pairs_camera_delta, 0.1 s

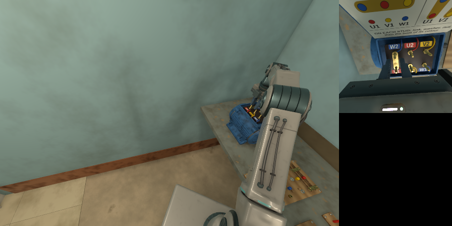R 508 -46 789, 0 69 73, 24 71 -67, 23. Base. Camera 749, 0 -69 -73

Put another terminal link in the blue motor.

position x=+5 y=-17 z=-28 | base forward=+0 left=+0 turn_left=+0.0
